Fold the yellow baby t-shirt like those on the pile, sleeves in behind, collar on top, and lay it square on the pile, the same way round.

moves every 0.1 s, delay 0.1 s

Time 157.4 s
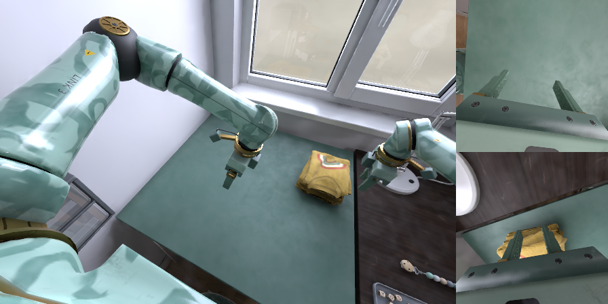C548 R610627332501600502449502414040e604559260 L503612332477597511542500591092e451526331

R500510499
R500505500
hold
hold
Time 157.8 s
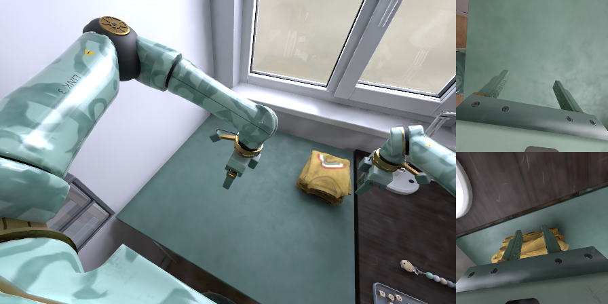C548 R610631332500600500449500414040e602561261 L503612332477597511542500591092e451526331

R499500499499500500500
R500501500
R500502501
R500504501
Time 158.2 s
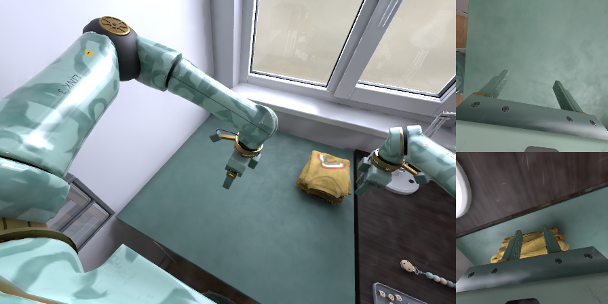C548 R610632332500600499449500414040e601561262 L503612332477597511542500591092e451526331

R500505501
R498504502
R498504503
R497503503500501500500
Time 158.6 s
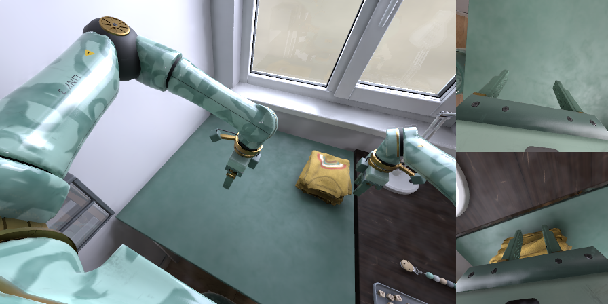C548 R610634333500600499449500414040e598562264 L503612332477597511542500591092e451526331

R496502503
R496501503
R496501503
R495500503
